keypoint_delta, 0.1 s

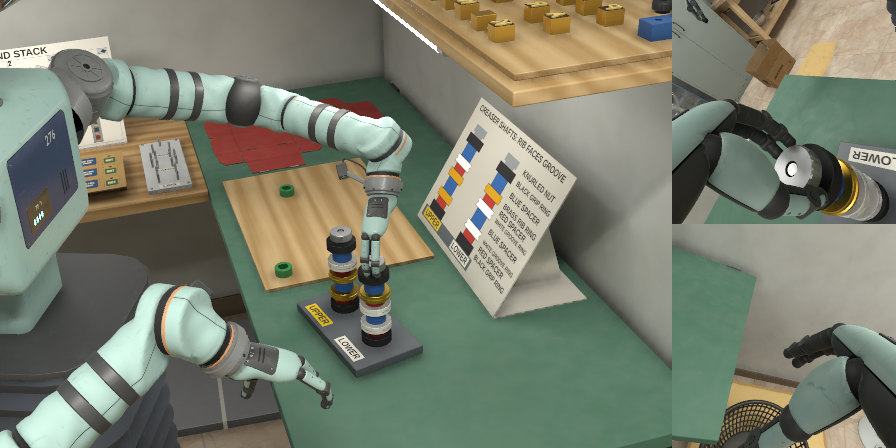R -104 709 842, 4 94 34, 99 0 -12, 81, tips 13 -10 103, 18 89 104, 3 90 105. L 18 784 1261, 0 100 1, 16 -1 99, 44, tips 19 -11 105, 21 -66 105, 4 -67 106. Base. Camera 1765, -3 49 87, 100 6 0

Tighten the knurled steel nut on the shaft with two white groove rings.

R500500500499500500499500500t500500500 L500499501481501526518500471t494514500i499486500m501486500 B500500500
